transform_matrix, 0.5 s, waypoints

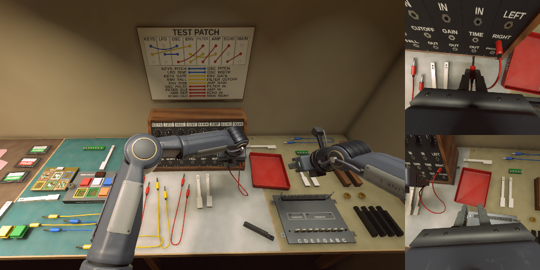R 475 -344 215, 53 10 -84, 19 -98 0, 24. L 571 -117 102, 26 0 -96, 2 -100 0, 12. Base. Head 0 42. Camera 56 -2 745, 74 0 -67, 0 -100 0
right matrix: 0.828 0.190 0.527 0.475 0.162 -0.982 0.100 -0.344 0.536 0.003 -0.844 0.215; gripper: 0.024
left matrix: 0.964 0.016 0.264 0.571 0.016 -1.000 0.005 -0.117 0.264 -0.001 -0.964 0.102; gripper: 0.012
base: 0.000 0.000 0.000
head: -0.002 0.733

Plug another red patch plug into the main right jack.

right matrix: 0.829 0.190 0.526 0.475 0.162 -0.982 0.100 -0.344 0.535 0.002 -0.845 0.214
left matrix: 0.964 0.016 0.265 0.576 0.015 -1.000 0.004 -0.116 0.265 0.001 -0.964 0.090; gripper: 0.000
head: -0.004 0.733
